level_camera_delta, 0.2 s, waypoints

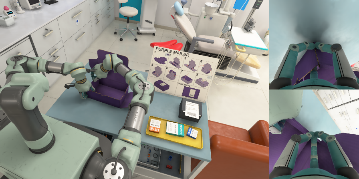R -201 710 830, -52 79 33, 13 -31 94, 0, tips 0 -7 147, 6 4 147, -7 4 147. L -237 785 742, 6 98 19, -69 -10 72, 5, tips 0 10 142, 6 -2 139, -13 -8 142. Base. Camera 809, 6 69 72, 100 -9 0

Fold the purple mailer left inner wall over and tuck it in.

R500504500500500500500t500504498i494497497m506496497 L500502500500500500497t500485492i484513485m521510485 B500500500
